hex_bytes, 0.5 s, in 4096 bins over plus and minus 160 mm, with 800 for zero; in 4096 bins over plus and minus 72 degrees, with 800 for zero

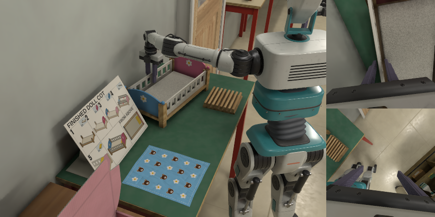R 767 737 1668, 0 100 0, 98 0 18, 128. L -66 1008 1702, 0 100 0, 81 0 -59, 30. Base. Camera 1103, 0 58 82, 100 0 0

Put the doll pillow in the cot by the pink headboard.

8008008008008008000008058066F4800800800C4D800800800
